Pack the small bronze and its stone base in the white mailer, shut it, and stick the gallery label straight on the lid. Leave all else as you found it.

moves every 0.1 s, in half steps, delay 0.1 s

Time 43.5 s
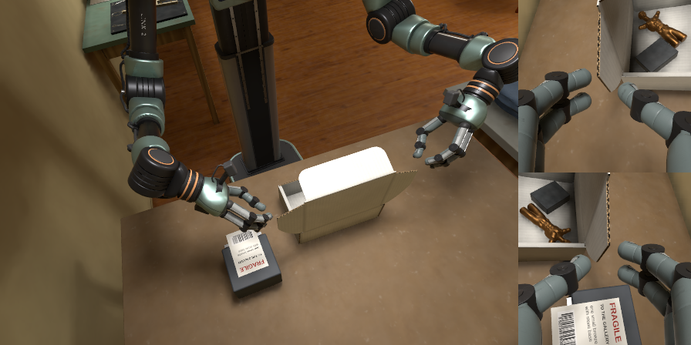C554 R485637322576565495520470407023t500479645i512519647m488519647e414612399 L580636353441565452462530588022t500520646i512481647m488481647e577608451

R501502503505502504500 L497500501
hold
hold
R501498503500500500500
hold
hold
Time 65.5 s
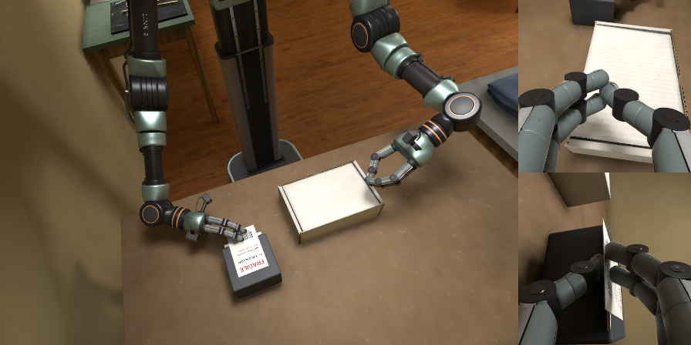C554 R468671325596510473506401484000t500496645i512508646m488510646e414614402 L552651350422553466460500592000t500504645i512495646m488495646e565608441

R499488502510500503500
R498478499517500506500
R499466497523500507500
R501456494525500508500t500508496i500492497m500494498
R504446491522500506500t500512494i500495498m500497499
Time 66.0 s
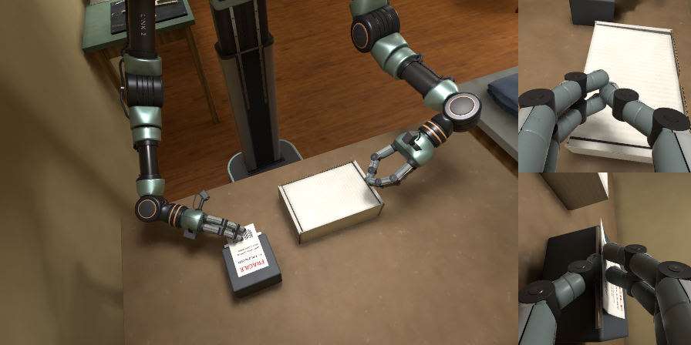C554 R468667325595518475511405470000t500493646i512506646m488508646e409615407 L552651349422553466460500592000t500504645i512495646m488495646e565608441

R504450493519500507500
R508450497513500504500t500509496i500497499m500498499
R513444500508500502500
R530442512m500497499
R549444526502500501500i500495498
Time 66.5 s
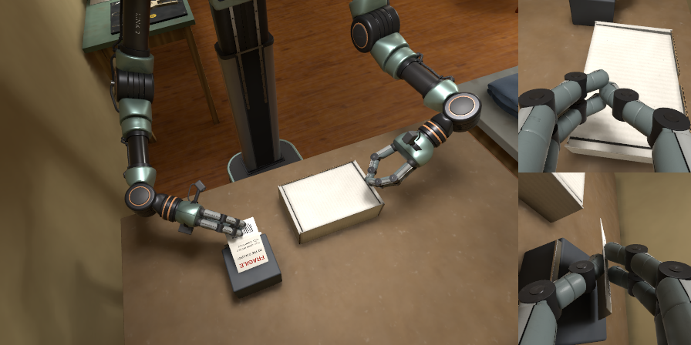C554 R470654323594526478515410458000t500494646i512507646m488509646e402613411 L552651349422553466460500592000t500504645i512495646m488495646e565608441

R568452542
R578462549501502498500
R584472550501502498500
R584480550
R586488551
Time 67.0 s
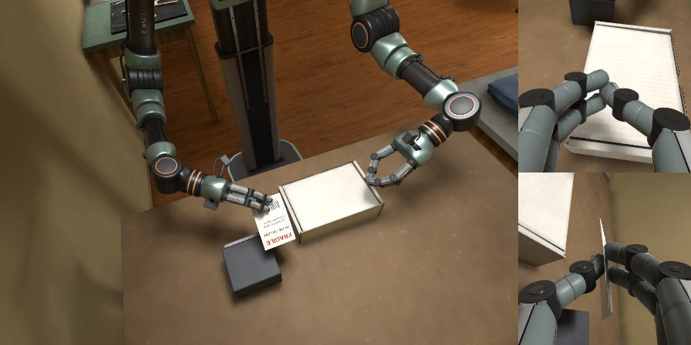C554 R489644334594526477515411457000t500495646i512507646m488509646e405617420 L552651350422553466460500592000t500504645i512495646m488495646e565608441

R584492550500500500500
R586496551502500501500
R586500551
R583506549
R579514548502500501500
